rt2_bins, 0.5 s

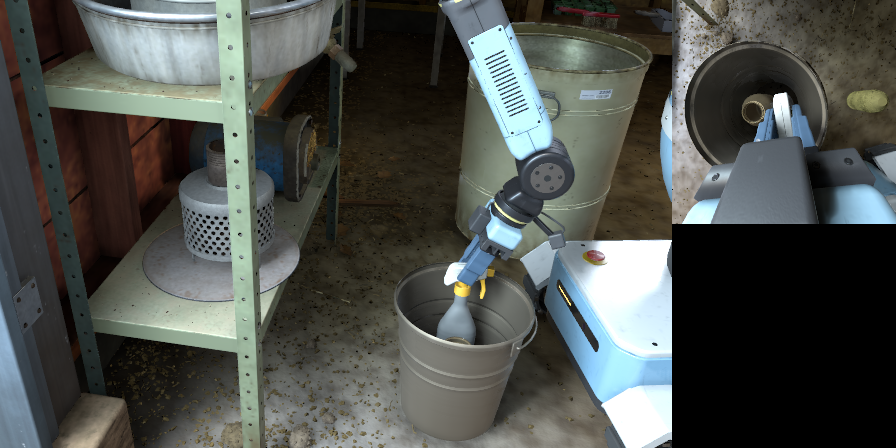R 553 16 265, 40 -7 -91, -17 -98 0, 24. Camera 859 929 901, -7 -86 -51, -100 7 3

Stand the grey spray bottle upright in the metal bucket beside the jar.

0 127 128 82 128 128 128 218
